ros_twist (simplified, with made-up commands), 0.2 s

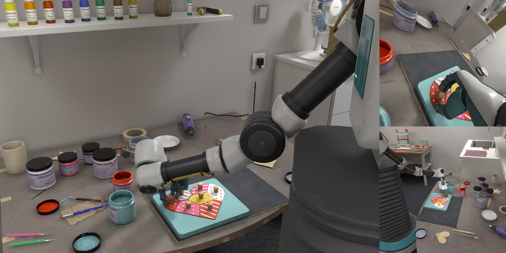R 494 -295 45, 0 0 -100, -28 -96 0, 33, tips 15 23 124, 24 71 126, 6 70 125, -10 40 65, -22 39 59. Base. Camera 179 563 675, 26 -88 -40, -96 -28 -1

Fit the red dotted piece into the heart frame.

twist: {linear: {x: -0.001, y: 0.001, z: 0.013}, angular: {x: 0.00, y: 0.00, z: 0.00}}
gripper: {position: 0.034}
thumb: {thumb_x: 0.000, thumb_y: 0.000, thumb_z: 0.000}
index: {index_x: 0.000, index_y: 0.000, index_z: 0.000}
middle: {middle_x: 0.000, middle_y: 0.000, middle_z: 0.000}
ring: {ring_x: 0.000, ring_y: 0.000, ring_z: 0.000}
little: {little_x: 0.005, little_y: 0.000, little_z: 0.000}
cmd_vel: {linear: {x: 0.000, y: 0.000}, angular: {z: 0.00}}
